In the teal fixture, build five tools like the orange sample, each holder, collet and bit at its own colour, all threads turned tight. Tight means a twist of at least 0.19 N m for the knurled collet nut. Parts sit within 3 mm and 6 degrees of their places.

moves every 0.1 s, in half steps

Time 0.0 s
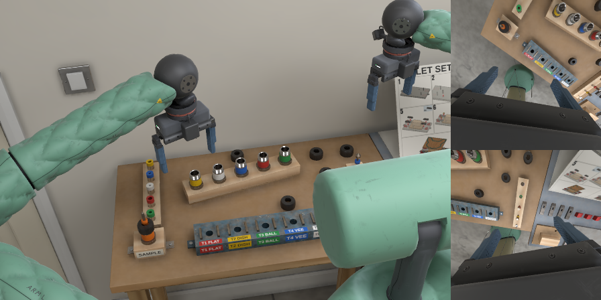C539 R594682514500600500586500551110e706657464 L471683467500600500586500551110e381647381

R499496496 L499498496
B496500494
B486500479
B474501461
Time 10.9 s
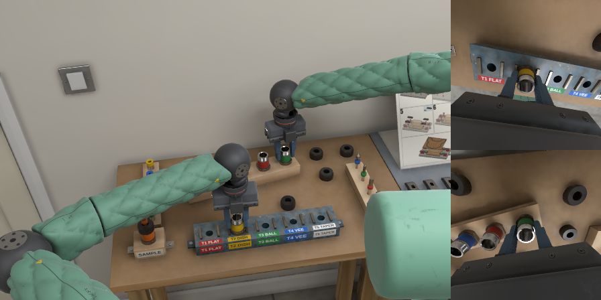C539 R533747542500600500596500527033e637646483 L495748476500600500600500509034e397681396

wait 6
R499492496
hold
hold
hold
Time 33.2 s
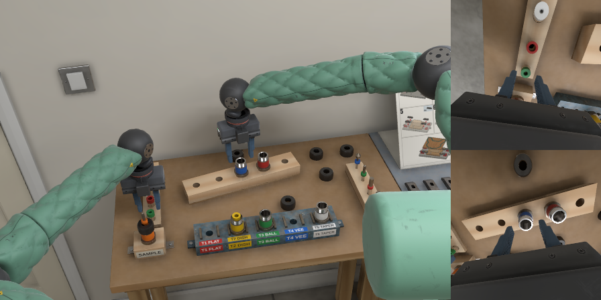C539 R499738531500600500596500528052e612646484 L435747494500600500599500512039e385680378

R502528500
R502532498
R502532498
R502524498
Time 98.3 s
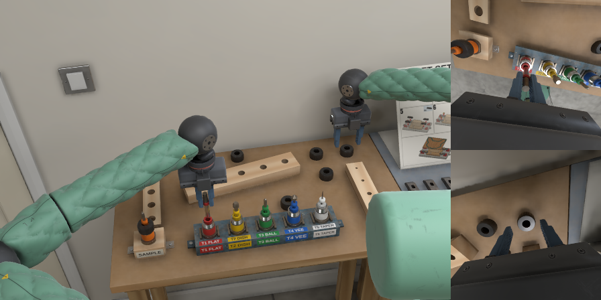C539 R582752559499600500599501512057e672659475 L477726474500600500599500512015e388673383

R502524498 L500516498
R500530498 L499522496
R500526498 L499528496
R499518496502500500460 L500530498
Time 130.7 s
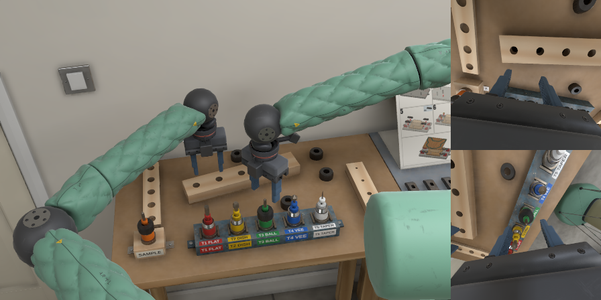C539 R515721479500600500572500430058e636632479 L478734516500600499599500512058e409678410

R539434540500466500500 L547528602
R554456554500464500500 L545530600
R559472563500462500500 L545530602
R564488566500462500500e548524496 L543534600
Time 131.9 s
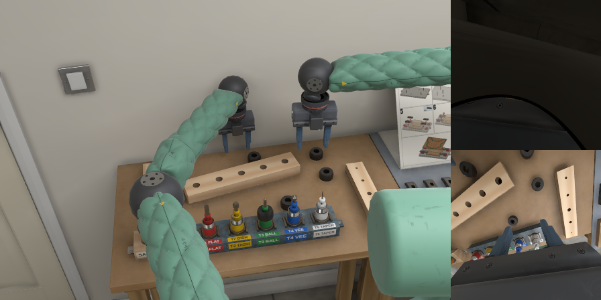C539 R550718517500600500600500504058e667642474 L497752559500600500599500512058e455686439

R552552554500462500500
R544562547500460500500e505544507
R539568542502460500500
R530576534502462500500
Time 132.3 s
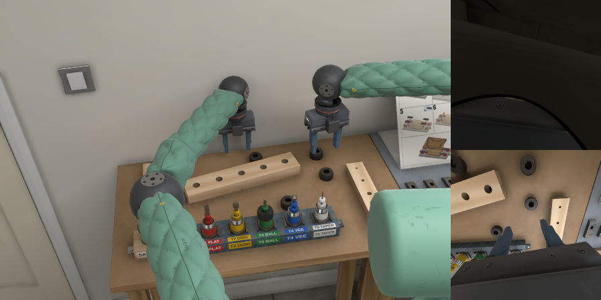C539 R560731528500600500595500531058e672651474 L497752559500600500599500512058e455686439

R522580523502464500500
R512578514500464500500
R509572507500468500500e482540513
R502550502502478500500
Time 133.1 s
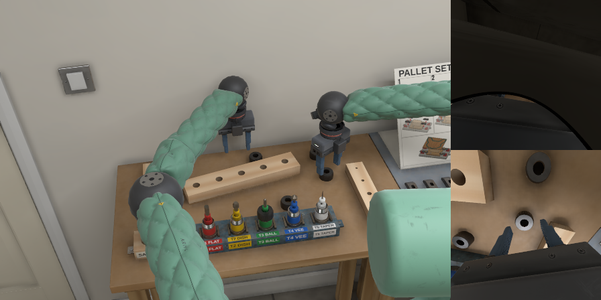C539 R564752532500600500580500559058e672661475 L497752559500600500599500512058e455686439

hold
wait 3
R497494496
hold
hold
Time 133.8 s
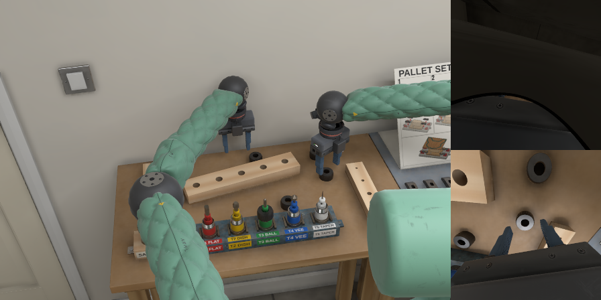C539 R563752532500600500581500559058e672661475 L497752559500600500599500512058e455686439

R498498498
hold
L505496495
L513494492
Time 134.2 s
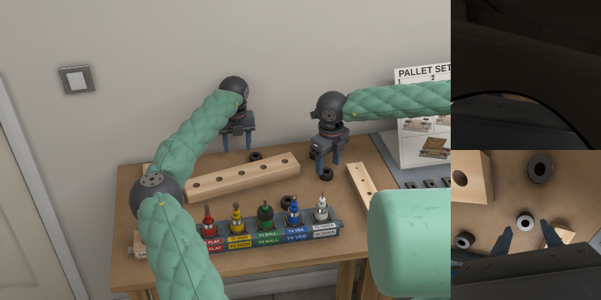C539 R563752532500600500581500559058e671661475 L497752559500600500599500512058e455686439

L531490489
L546486484
L556488481
L550494482
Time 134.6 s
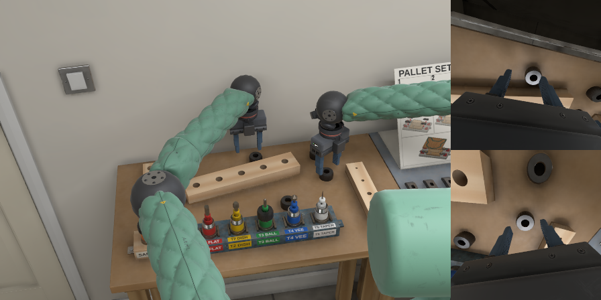C539 R563752532500600500581500559058e671661475 L507751556500600500599500512058e456685439

L538500486
L523506490
L507506495
hold
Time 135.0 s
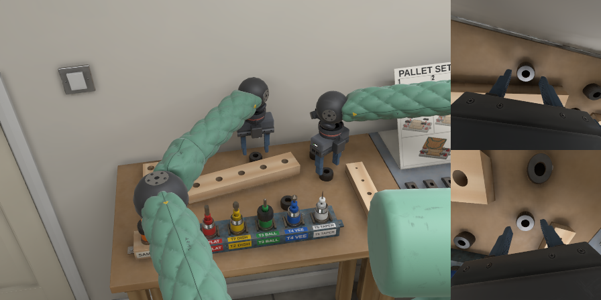C539 R563752532500600500581500559058e671661475 L511752555500600500599500512058e457686439

L499498496
hold
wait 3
L495496497
L495496495
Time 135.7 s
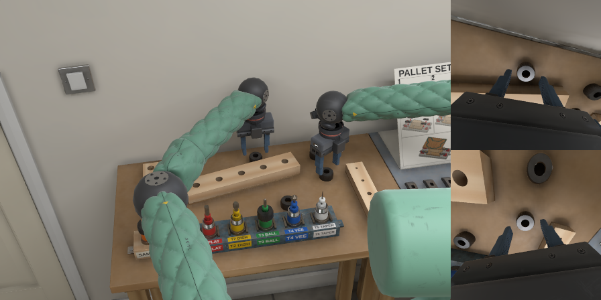C539 R563752532500600500581500559058e671661475 L510752555500600500599500512058e457686439

hold
hold
hold
R498502498 L502504498
R496512499 L502512500
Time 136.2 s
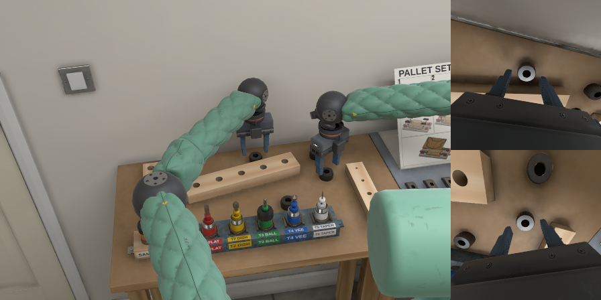C539 R563753532500600500581500559058e671661475 L510753555500600500599500512058e457686439

R496522499 L502524500
R498528498 L500528498
R500526498 L500526498
R500518498 L498516498
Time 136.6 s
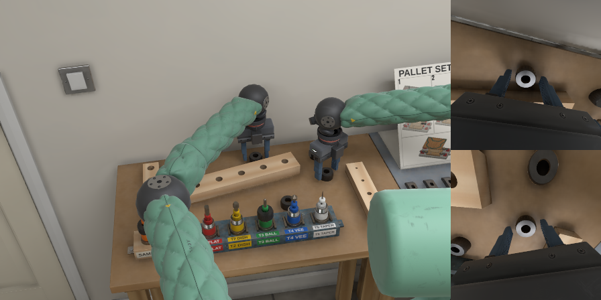C539 R563758533500600500581500559058e670664476 L511759555500600500599500512058e458689439

R499506496 L499508496
R499500496
L499496496
R500496498500500498460 L499496496500500500460
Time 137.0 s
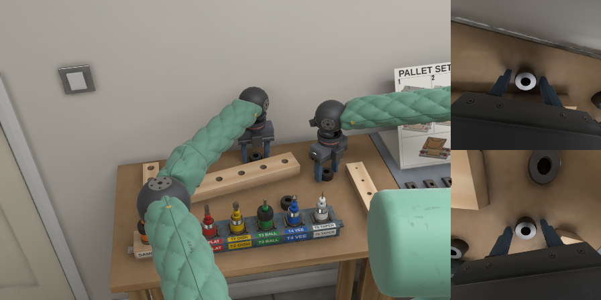C539 R563760533500600500581500559058e670664476 L511760555500600500599500512058e458690439

R500496498500500498460 L500496498500500500460
R498496498500500500460 L500496498500500500460
R499498496500500500460 L499496496502500500490
R499498496500500500490 L499496496502500500490
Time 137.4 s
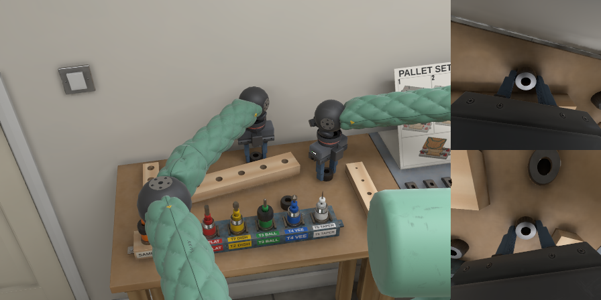C539 R563760533500600500581500559041e670664477 L511760555500600500599500512041e458690439

R499498496500500500490 L497496496500500500490
R500498498500500500490
hold
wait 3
R497484496500496500500 L499482496500494500500
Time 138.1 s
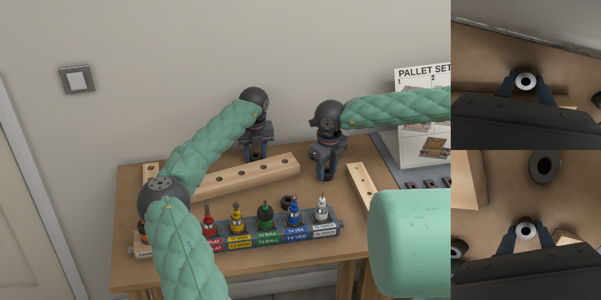C539 R563760533500600500580500559041e670664477 L511760555500600500599500512041e458690439

R497466492500492500500 L499466494500484500500
R494436477502486500500e500478498 L498444488500474500500
R491414459502482500500e503470495 L494430479502466500500
R486406440500478500500e507466493 L492424467502464500500
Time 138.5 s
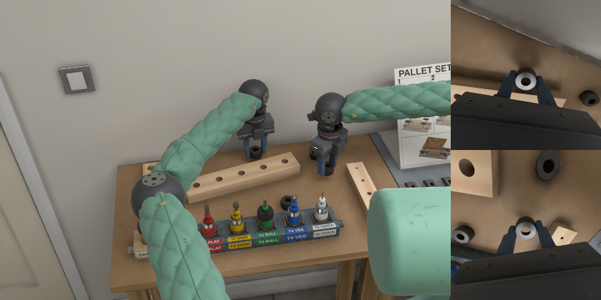C539 R562749529500600501575499566041e672659475 L511751554500600500596500528041e454686438

R481412424498474500500e507470493 L489430457500462500500
R480426414500474500500e501478496 L490438453498462498500
R479434408500476500500e501478496 L489444447498460498500
R476440405500476500500e499476496 L488452439500460500500
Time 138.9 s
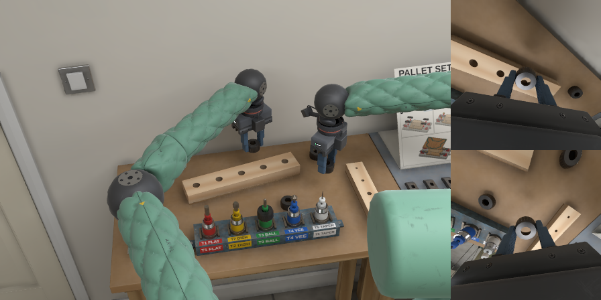C539 R558734512500600501562499578041e676652472 L508738544500600500585500553041e444680434

R475444401498474500500 L487456433500462500500
R475448399498474498500 L486460429500462500500
R475454401498476498500 L486464429500462498500e455490473
R478466415500480500500 L486470427500460498500
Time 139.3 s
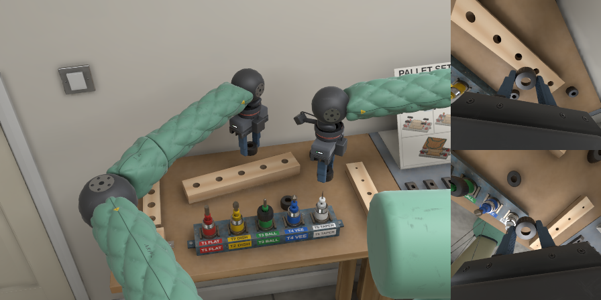C539 R553724493500600500547500588041e676647471 L506731531500600501567499574041e431676427

R482482430500484500500 L484472426498460498500
R490498455500490500500 L486476425498462500500
R494508477498494500500e487508508 L486478427498462500500
Re489504506 L486480425500462500500
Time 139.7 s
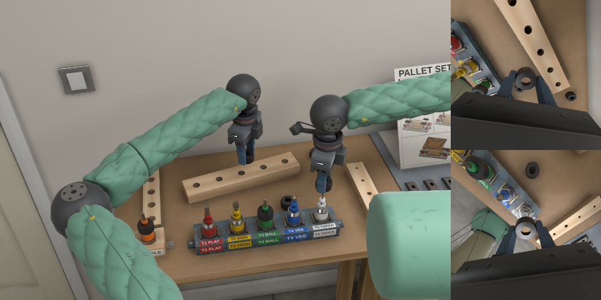C539 R551723483500600500540500592041e675646471 L503726516500600500544500590041e421674420

R497502496500498500500 L483480422500462500500
L483482422500462498500
R499496496 L485482423500460498500
L486486425498462500500
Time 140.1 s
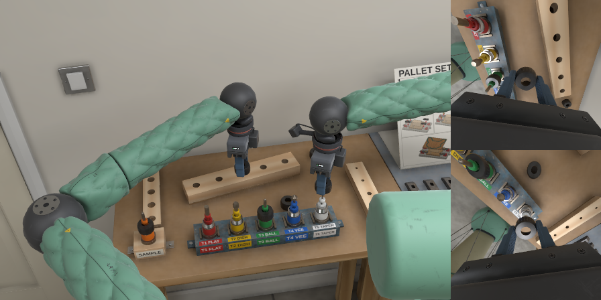C539 R551723482500600500539500592041e675645471 L500723501500600501517499598041e410673411

L485486423498462500500
L485488423500462500500
L485490421500462498500
L484496428500464498500
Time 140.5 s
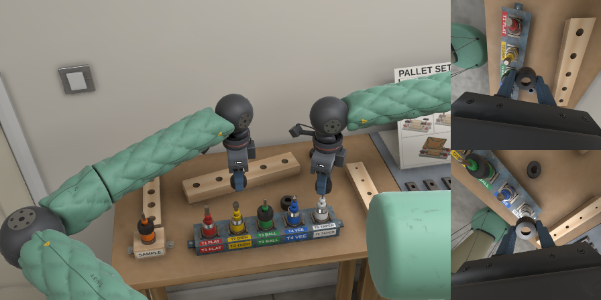C539 R551723482500600500539500592041e675645471 L497721486500600501490499600041e402673402

L485502434498466500500
L490508453498474500500
L496512474500484500500
L498508490500492500500
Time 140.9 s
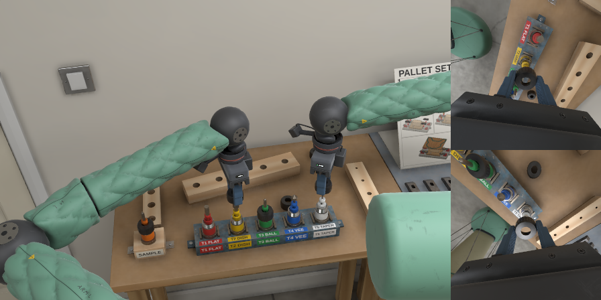C539 R551723482500600500539500592041e675645471 L495723476500600500471500596041e397674396

hold
hold
hold
hold
L499496496500456500500e503500506
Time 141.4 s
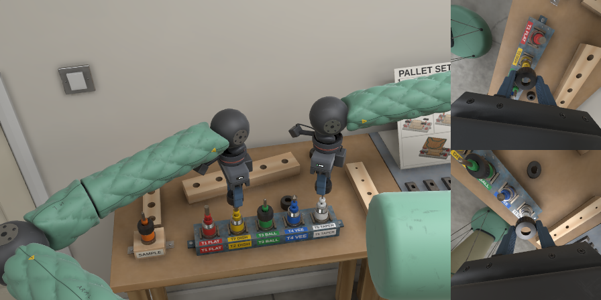C539 R551723482500600500539500592041e675645471 L495723476500600500470500595041e397674396

L500496498500412500500
L500496498500392500500
L500498498500390500500e503504506
L500498498500390500500
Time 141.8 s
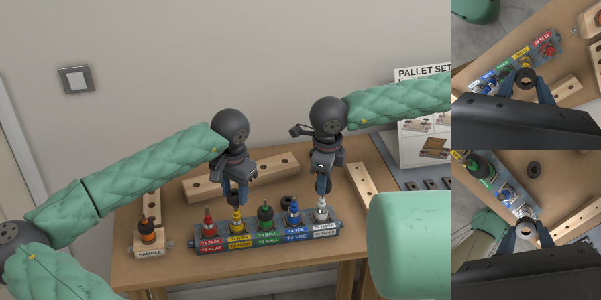C539 R551723482500600500539500592041e675645471 L495723476500600500416500554041e397674396

L500496498502390500500
Re490506504 L499498496502388500500e503502504
L499496496500390500500
L500496498500390500500
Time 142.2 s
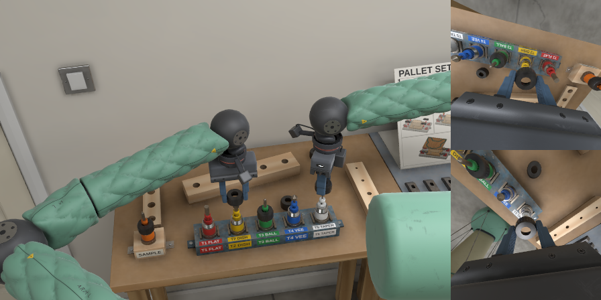C539 R551724482500600500539500592041e675645471 L495724475500600500402500479041e397673396

L500494498500386500500
L500496498500386500500e503504506
Re493512507 L500496498500390498500
L500496498500390500500e505502507
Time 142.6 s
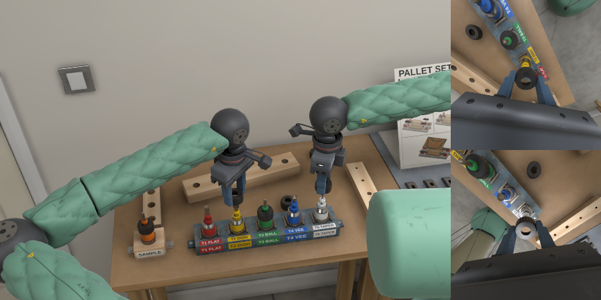C539 R551723482500600500539500592041e675645471 L495723476500600500446500416041e397673396

L499500496500388500500
Re490502504 L502494498500390500500e505496505
L499500496500394500500
R500500498 L500498498500430500500
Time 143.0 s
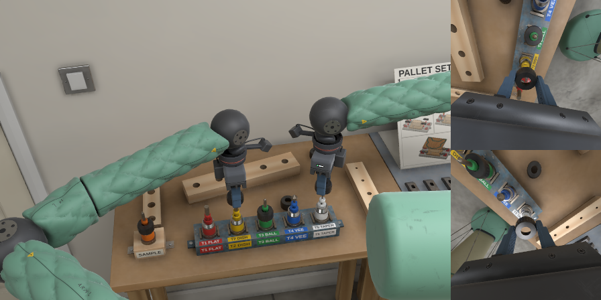C539 R551724482500600500539500592041e675645471 L495724475500600500522500402041e397672396

R498500500 L500500498
R500510498 L500510498
R500516498 L500518498
R499524496 L500526498
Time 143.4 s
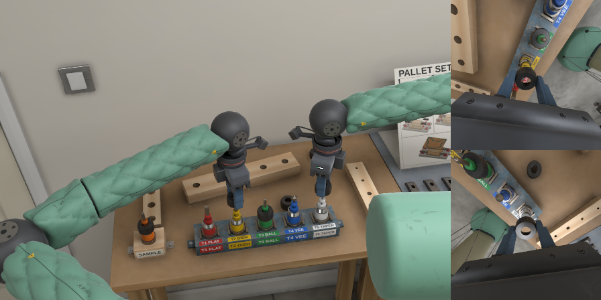C539 R551726483500600500539500592041e675646472 L495726476500600500533500406041e397673396

R499528496 L499528496
R500530498 L499532496
R500532498 L500532498
R500530498 L500530498
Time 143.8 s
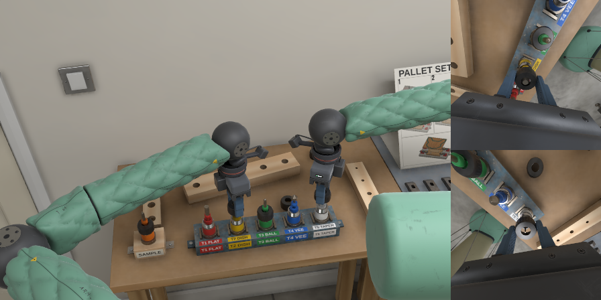C539 R551733483500600500539500592041e674650473 L495733476500600500533500405041e397677396

R500528498 L500528498
R500524498 L499526496
R499522496 L500520498502498500500
R499514496 L500514498
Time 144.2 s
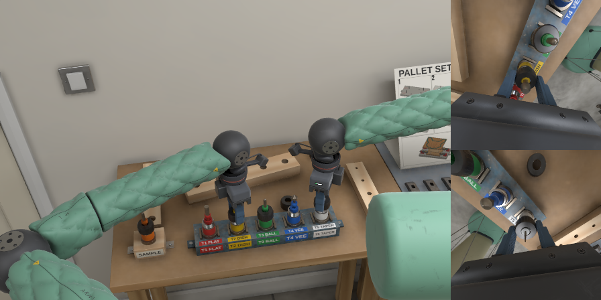C539 R551739483500600500539500592041e673653473 L495739476500600500533500406041e397680396

R500508498 L500508498500500500500
hold
hold
hold
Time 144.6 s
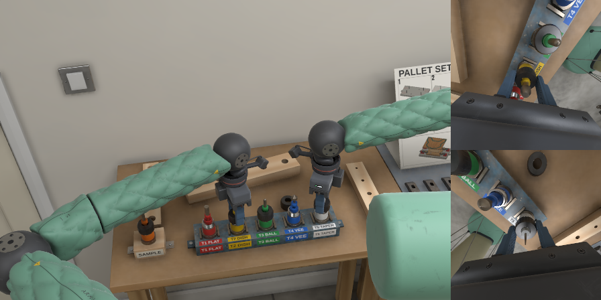C539 R551740482500600500539500592041e673654474 L495740476500600500533500406041e397681396

hold
R500500498500546500500e489498506 L499498496500546500500e501498508
R500500498500594500500 L499498496500592500500
R500500498500616500500e488498504 L500498498500614500500
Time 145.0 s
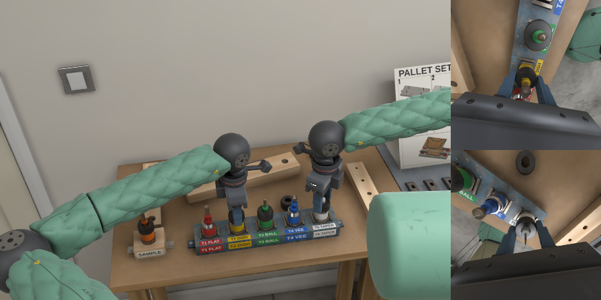C539 R551740482500600500566500575041e673653474 L495740476500600500502500400041e397680396

R500500498500616500500 L500498498500616500500e503500504
R500500498500618500500 L499498496500618500500
R500500498500618500500 L499498496500618500500
R500500498500618500500 L500498498500618500500
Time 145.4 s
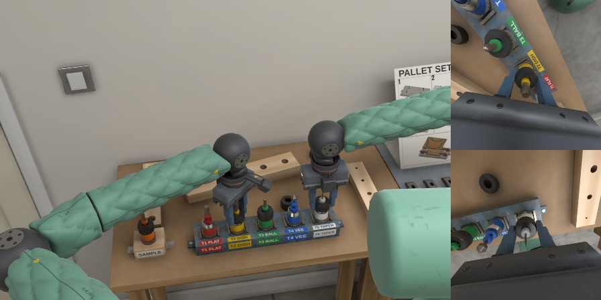C539 R551740483500600500600500502041e672652474 L495740476500600500428500431041e397679396

R500500498500616500500e490504504 L500498498500616500500e503498506
R500500498500616500500 L499498496500618500500
R500500498500618500500e492500503 L499498496500620500500
R500500498500618500500 L500498498500618500500
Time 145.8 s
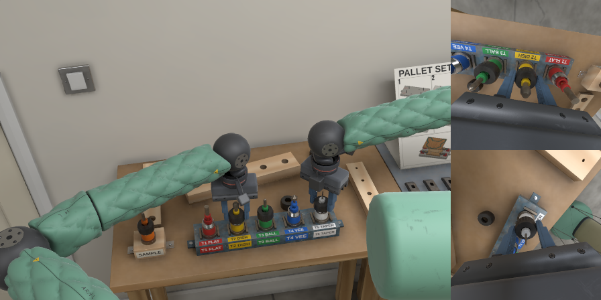C539 R551740483500600500569500428041e672651474 L495740476500600500400500507041e397678396

R500500498500618500500e488498504 L500498498500616500500e505500505
R500500498500620500500 L500498498500618500500
R500500498500620500500e488496504 L499498496500620500500
R500500498500618500500 L499498496500618500500
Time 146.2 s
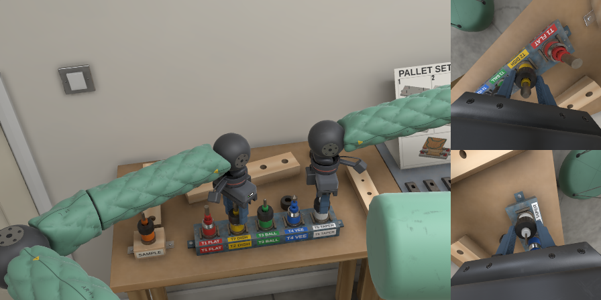C539 R551740483500600500492500400041e672650473 L495740476500600500439500579041e397677396

R500500498502616500500 L500498498500616500500e503502504
R500500498500618500500 L500498498500616500500
R500500498500618500500 L500498498500618500500
R500500498500618500500e486500502 L499498496500618500500e503500506
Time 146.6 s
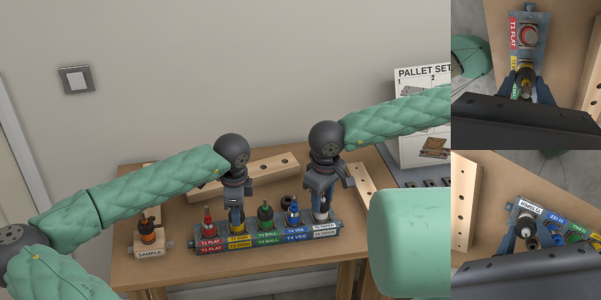C539 R551740483500600500421500438041e672649474 L495740476500600500516500599041e397677396

R500500498500618500500 L499498496500620500500
R499500496500618500500 L499498496500620500500
R500500498500618500500e487496504 L500498498500618500500e503500506
R499500496500620500500 L500498498500618500500
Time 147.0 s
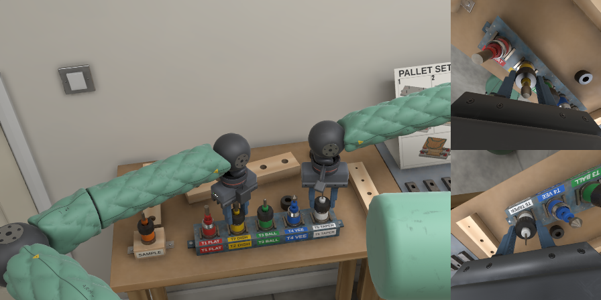C539 R551740483500600500401500517041e671647473 L495741476500600500585500553041e397675396

R499500496500618500500 L499498496502616500500
R500500498500618500500e489502506 L499498496502618500500
R498500498500614500500 L500498498500614500500
R498500498500588500500e489500506 L500498498500590500500
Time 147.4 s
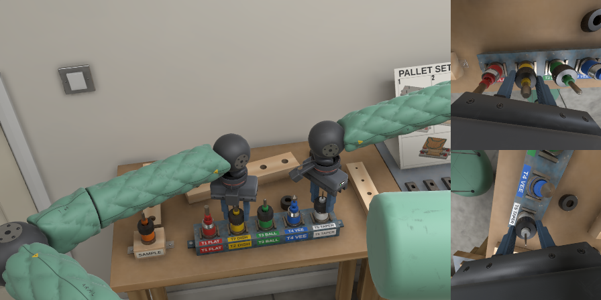C539 R551740483500600500445500584041e670645473 L495741476500600501597500475041e397675396

R500500498500562500510 L500500498500564500510
R500500498500532500500 L499498496500532500500
hold
L500496498
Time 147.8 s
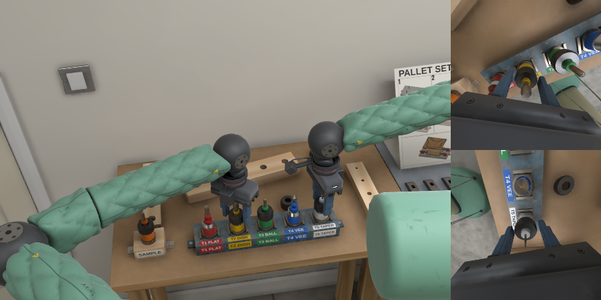C539 R551741483500600500472500596051e670645473 L495741475500600500585500448051e397675396

R499496496500492500500 L500498498500492500500
R499496496500454500500e493506505 L500498498500454500500e505502505
R500496498500412500500 L500498498500412500500
R500496498500386500500e493512505 L500496498502388500500
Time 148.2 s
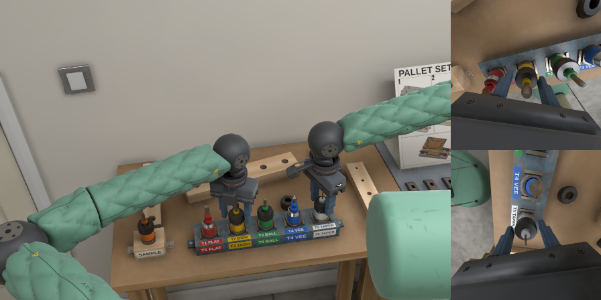C539 R551741482500600500444500583051e670645473 L495741476500600500597500476051e397674396

R500498498500382500500 L500498498500384500500
R500498498500384500500e493512505 L500496498500386500500e505508505
R500498498500384500500 L500498498500386500500
R500496498500380500500e491510506 L500496498500382500500
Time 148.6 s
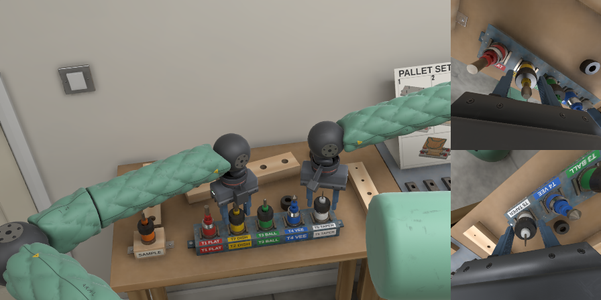C539 R551741483500600500401500514051e671647473 L495741476500600500584500554051e397675396

R499496496500382500500 L499498496500384500500
R500496498500384500500 L500496498502386500500e503508504
R500498498500384500500 L500498498502386500500
R500498498500384502500e495512505 L500498498500384500500e505506505
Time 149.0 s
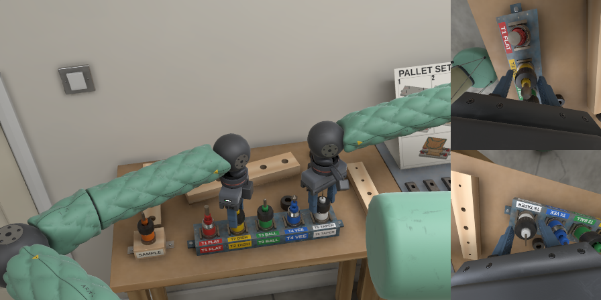C539 R551740483500600500423500436051e671649474 L495741476500600501517499599051e397676396

R499498496500384500500 L499498496500384498500
R500498498500382500500e493510505 L500496498500382500500
R500498498500382500500 L500498498500386500500
R500498498500382500500e495512505 L502498498500384500500e505508507
